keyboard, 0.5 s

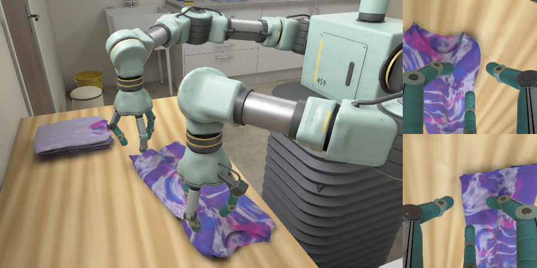R -169 422 721, 1 100 0, 100 -1 -4, 56, tips 0 -36 147, 31 18 146, -31 18 147. L 5 423 454, 1 100 0, -40 1 -92, 55, tips 0 36 147, 31 -18 146, -31 -18 146. Base. Camera 509, 0 49 87, 100 0 0

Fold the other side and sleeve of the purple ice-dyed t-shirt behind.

R> a12 f24 s9 q20 L> a13 f24 s5 e20
